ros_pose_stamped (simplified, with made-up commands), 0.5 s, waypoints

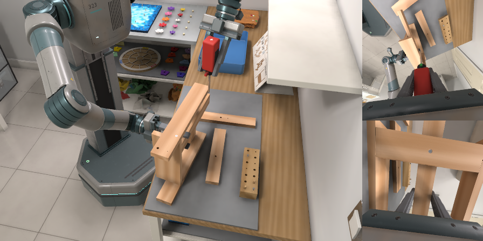R 661 -98 949, 94 33 0, 0 0 100, 50. L 664 4 1214, 10 -52 -85, 98 19 0, 42. Base. Camera 1176 -662 1818, -49 51 -71, 73 68 -1
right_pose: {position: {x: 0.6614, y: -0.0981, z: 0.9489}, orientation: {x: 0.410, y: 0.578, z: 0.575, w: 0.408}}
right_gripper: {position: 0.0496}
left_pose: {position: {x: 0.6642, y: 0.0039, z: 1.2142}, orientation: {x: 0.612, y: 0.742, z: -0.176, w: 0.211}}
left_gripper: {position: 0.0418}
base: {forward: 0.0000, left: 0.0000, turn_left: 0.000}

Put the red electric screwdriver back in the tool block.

right_pose: {position: {x: 0.6610, y: -0.0972, z: 0.9508}, orientation: {x: 0.410, y: 0.576, z: 0.576, w: 0.410}}
right_gripper: {position: 0.0395}
left_pose: {position: {x: 0.5905, y: 0.2051, z: 1.1761}, orientation: {x: 0.556, y: 0.790, z: -0.145, w: 0.214}}
left_gripper: {position: 0.0317}
base: {forward: 0.0000, left: 0.0001, turn_left: 0.000}
